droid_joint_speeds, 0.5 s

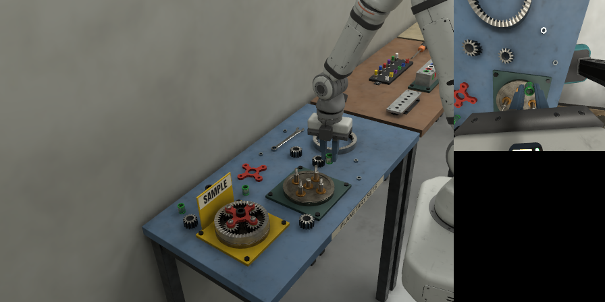R joints 23 23 130 -1 28 69, 417 -154 88, -1 0 -100, -100 3 1, 20. Torso joints 538. Base. Camera 143 881 814, 42 -73 -54, -89 -44 -11

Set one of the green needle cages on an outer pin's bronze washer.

[-0.46, -0.21, -0.16, 0.01, 0.37, 0.46, 0.85, 0.000, 0.000, 0.000, 0.000]
